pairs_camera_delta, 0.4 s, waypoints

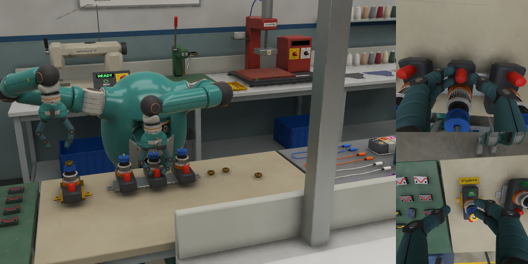R -477 39 1459, 2 94 33, 96 -11 27, 43, tips 0 -31 145, 12 30 147, -12 30 146. L -145 134 1502, 4 94 33, -95 14 -26, 28, tips 0 23 145, 12 -22 146, -12 -22 146. Base. Camera 688, -1 -95 -33

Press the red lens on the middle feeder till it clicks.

R: grip=+1 thumb thumb_x=+0 thumb_y=+0 thumb_z=+0 index index_x=+0 index_y=+0 index_z=+0 middle middle_x=+0 middle_y=+0 middle_z=+0 | L: position x=+0 y=-21 z=-7 grip=+1 thumb thumb_x=+0 thumb_y=+0 thumb_z=+1 index index_x=+0 index_y=+0 index_z=+0 middle middle_x=+0 middle_y=+0 middle_z=+0 | base forward=+0 left=+0 turn_left=+0.0
